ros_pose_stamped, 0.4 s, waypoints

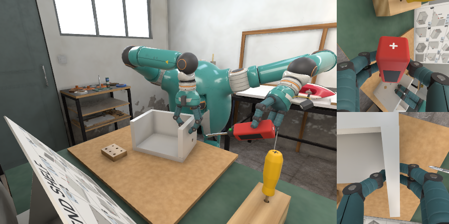R 482 78 118, 0 1 -100, 6 100 1, 11, tips 0 -14 145, 12 14 146, -12 14 146. L 523 309 168, 56 -46 -69, 53 -43 73, 35, tips 0 26 145, 12 -27 146, -12 -27 146. Base. Camera 1069 255 391, -87 -37 -32, -39 92 -3
right_pose: {position: {x: 0.4821, y: 0.0784, z: 0.1182}, orientation: {x: 0.030, y: 1.000, z: 0.006, w: 0.001}}
right_gripper: {position: 0.0113}
right_thumb: {thumb_x: 0.0000, thumb_y: -0.0144, thumb_z: 0.1448}
right_index: {index_x: 0.0115, index_y: 0.0141, index_z: 0.1456}
right_middle: {middle_x: -0.0115, middle_y: 0.0139, middle_z: 0.1459}
left_pose: {position: {x: 0.5227, y: 0.3089, z: 0.1676}, orientation: {x: 0.829, y: 0.395, z: 0.169, w: 0.357}}
left_gripper: {position: 0.0355}
left_thumb: {thumb_x: 0.0000, thumb_y: 0.0256, thumb_z: 0.1445}
left_index: {index_x: 0.0115, index_y: -0.0269, index_z: 0.1461}
left_middle: {middle_x: -0.0115, middle_y: -0.0271, middle_z: 0.1462}
base: {forward: 0.0000, left: 0.0000, turn_left: 0.000}

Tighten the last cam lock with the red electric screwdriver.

right_pose: {position: {x: 0.4818, y: 0.0789, z: 0.1068}, orientation: {x: 0.030, y: 1.000, z: 0.007, w: -0.003}}
right_gripper: {position: 0.0000}
right_thumb: {thumb_x: 0.0000, thumb_y: 0.0146, thumb_z: 0.1289}
right_index: {index_x: 0.0115, index_y: -0.0058, index_z: 0.1359}
right_middle: {middle_x: -0.0115, middle_y: -0.0097, middle_z: 0.1348}
left_pose: {position: {x: 0.4699, y: 0.2975, z: 0.0903}, orientation: {x: 0.754, y: 0.517, z: 0.064, w: 0.399}}
left_gripper: {position: 0.0205}
left_thumb: {thumb_x: 0.0000, thumb_y: -0.0046, thumb_z: 0.1310}
left_index: {index_x: 0.0115, index_y: -0.0010, index_z: 0.1371}
left_middle: {middle_x: -0.0115, middle_y: -0.0019, middle_z: 0.1377}
base: {forward: -0.0002, left: 0.0002, turn_left: 0.000}
